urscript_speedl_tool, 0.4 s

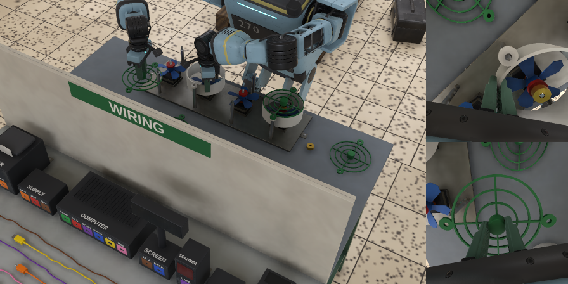R -248 1276 1546, 0 100 0, -32 0 -95, 26. L -6 1336 1539, 0 100 0, -8 0 100, 4. Base. Camera 1445, 1 73 69, 100 -1 0

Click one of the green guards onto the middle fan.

speedl(in_tool([0.000, 0.000, 0.000, 0.00, 0.00, 0.00]), a=5) # right
rq_move(227) # right
speedl(in_tool([0.000, 0.000, 0.011, 0.00, 0.00, 0.00]), a=5) # left
rq_move(255) # left
set_base([0.000, 0.000, 0.000])
